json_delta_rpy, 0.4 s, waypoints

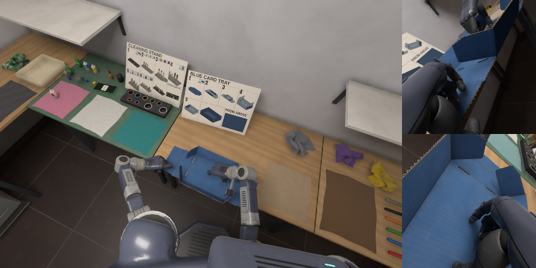R 423 58 16, 1 0 -100, 29 96 0, 45, tips 13 6 123, 15 89 124, 6 43 74, -10 40 66, -21 39 60. L 409 338 -7, 18 -43 -88, -35 81 -47, 29, tips 16 -17 107, 16 -77 107, 6 -43 74, -10 -40 66, -21 -39 60. Base. Camera 96 121 1004, 50 7 -86, 21 -98 5

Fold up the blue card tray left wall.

{"right": {"position": {"x": -0.7, "y": -1.1, "z": -12.4}, "rotation": {"roll": -0.1, "pitch": 0.2, "yaw": 0.0}, "grip": 0.31, "thumb": {"thumb_x": 0.0, "thumb_y": 9.8, "thumb_z": 0.2}, "index": {"index_x": -1.0, "index_y": -0.5, "index_z": -0.3}, "middle": {"middle_x": 0.0, "middle_y": 0.0, "middle_z": 0.4}, "ring": {"ring_x": 0.0, "ring_y": 0.1, "ring_z": 0.2}, "little": {"little_x": 0.3, "little_y": 0.0, "little_z": 0.1}}, "left": {"position": {"x": 8.8, "y": -10.7, "z": 0.7}, "rotation": {"roll": 0.0, "pitch": -0.1, "yaw": 0.1}, "thumb": {"thumb_x": -0.4, "thumb_y": -0.4, "thumb_z": 0.1}, "index": {"index_x": -0.1, "index_y": -0.1, "index_z": 0.0}, "middle": {"middle_x": 0.8, "middle_y": 0.0, "middle_z": 0.2}, "ring": {"ring_x": -0.8, "ring_y": -0.1, "ring_z": 0.0}, "little": {"little_x": 0.0, "little_y": -0.2, "little_z": -0.2}}}
